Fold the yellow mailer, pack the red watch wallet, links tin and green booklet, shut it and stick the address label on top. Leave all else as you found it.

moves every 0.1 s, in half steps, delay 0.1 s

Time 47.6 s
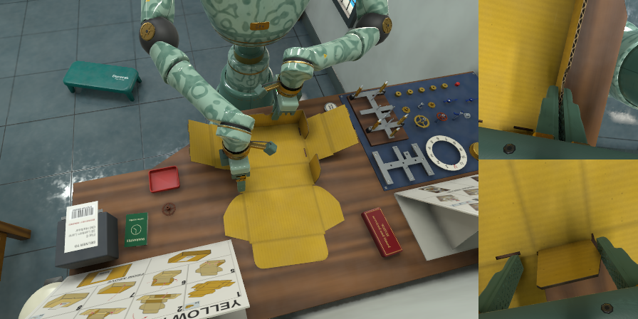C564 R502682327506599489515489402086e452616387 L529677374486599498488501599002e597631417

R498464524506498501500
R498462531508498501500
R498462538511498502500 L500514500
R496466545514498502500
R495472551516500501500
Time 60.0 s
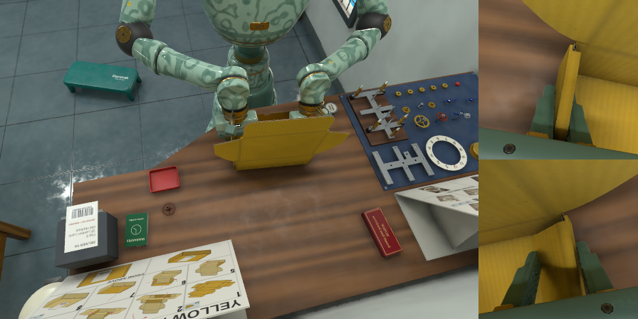C564 R503681341502590455400498492041e439628398 L554685346506584446401500490009e602637428

R492508499492506513485
R492506499497500500500
R493506500501496492490
R492506499504496492490
R489506498502496493490
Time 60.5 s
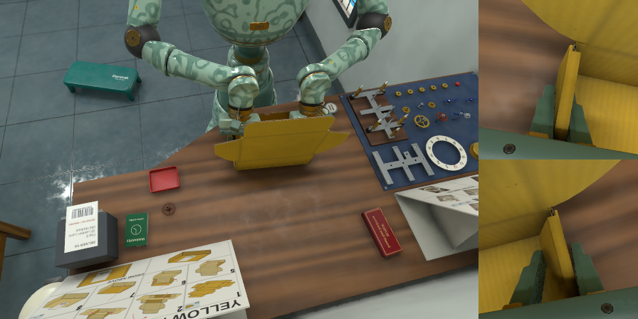C564 R501683341497587451400493494029e437628399 L554685346506584446401500490009e602637428

R489506498502498499490
R492506499502500503490
R492506499501500504490
R492506499501502504490
R494506499502502506491
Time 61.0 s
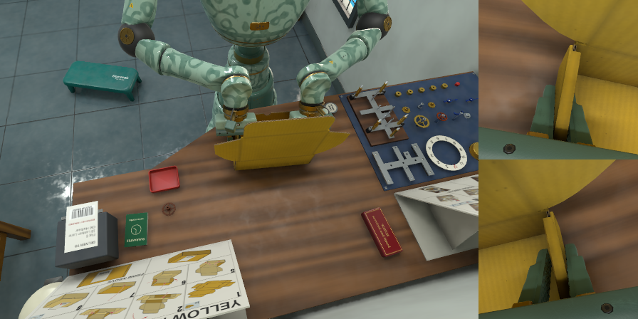C564 R500682341502587451400498492016e434628400 L554685346506584446401500490009e602637428

R494506499502502506492
R497506500502502506493
R497506500504502505494
R500506500504502505495
R500506500502504506495
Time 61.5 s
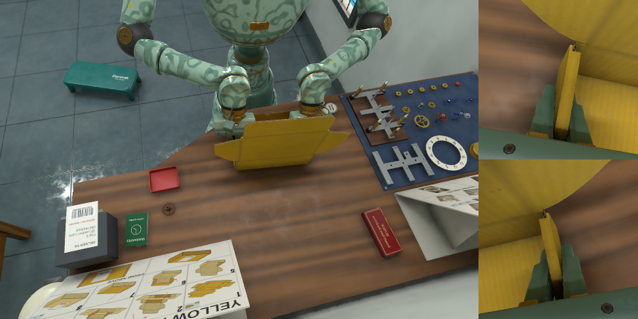C564 R499682341503587451400498491010e434628400 L554685346506584446401500490009e602637428

hold
hold
R500512500498502504505
R500520500495502504500
R500530500492504503500
R498538501492504503505
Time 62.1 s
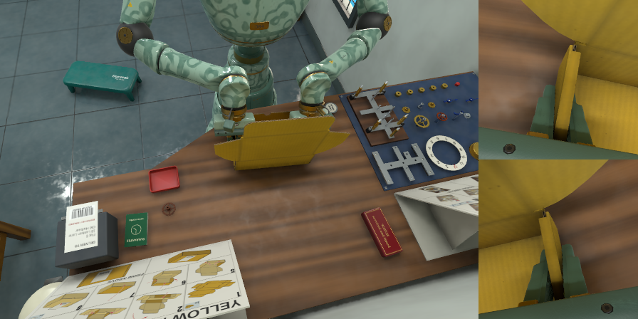C564 R499684340503585448400498491011e433629401 L554685346506584446400500490009e602637428

R498542501495504504500
R500538503500502503505
R498536501
hold
hold
